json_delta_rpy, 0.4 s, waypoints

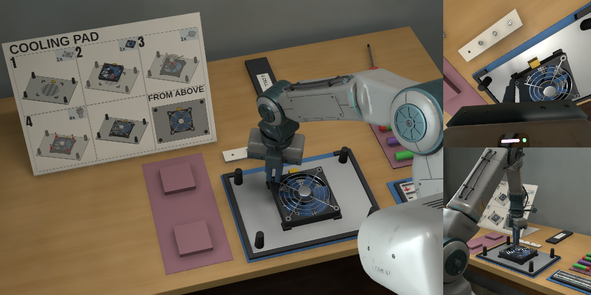R 516 311 47, 0 0 -100, -12 -99 0, 7. Base. Camera -353 355 1181, 64 5 -77, 7 -100 -1

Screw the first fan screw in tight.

{"arm": {"position": {"x": 0.1, "y": 0.2, "z": -0.1}, "rotation": {"roll": -0.2, "pitch": -0.2, "yaw": -52.9}, "grip": 0.00}}
